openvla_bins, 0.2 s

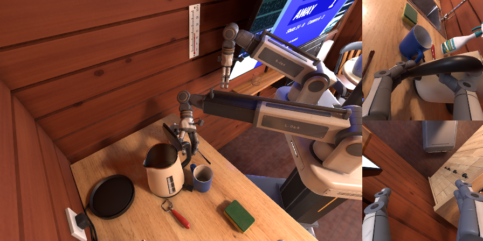R 238 -232 989, 4 72 69, -14 69 -71, 126, tips 0 -75 146, 12 74 147, -12 74 147. L 33 135 772, 5 97 -25, -65 -16 -75, 42, tips 0 32 146, 12 -22 146, -12 -33 147. Camera 739, -4 -72 -69

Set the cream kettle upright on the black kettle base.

128 128 128 128 128 128 255 128 128 128 128 128 128 128 128 128 128 128 128 128 128 128 82 128 128 128 128 130 128 128 128 128
